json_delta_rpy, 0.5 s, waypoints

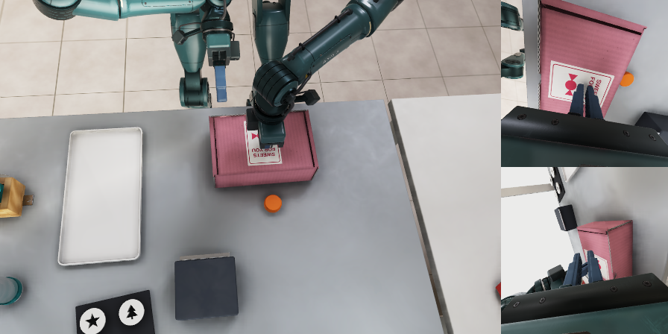R 444 -55 922, 87 0 -48, -48 0 -87, 12. L 537 33 878, 3 0 -100, 100 0 3, 6. Base. Camera 907 -75 1635, -38 9 -92, 10 99 5

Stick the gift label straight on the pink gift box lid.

{"right": {"position": {"x": 19.2, "y": -104.3, "z": 22.9}, "rotation": {"roll": -0.1, "pitch": 10.5, "yaw": -0.3}}, "left": {"position": {"x": -13.4, "y": 0.5, "z": -7.3}, "rotation": {"roll": 0.0, "pitch": 0.1, "yaw": -0.4}, "grip": 0.07}, "base": {"forward": -0.1, "left": 0.2, "turn_left": 0.0}}
